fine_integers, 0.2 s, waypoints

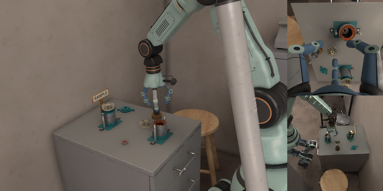R 429 -1 125, -6 -3 -100, 33 94 -5, 66, tips 0 -41 143, 35 21 143, -36 20 143. Base. Camera -290 747 624, 67 -63 -40, -70 -71 -6
42905,-81,12529,-5179,-30385,576,6561,0,-4073,14315,3504,2072,14289,-3572,2009,14287,0,0,0

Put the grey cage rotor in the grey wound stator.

46647,-3267,12727,-5283,-30559,425,6570,0,-4079,14310,3509,2086,14281,-3583,2015,14279,3,1,0
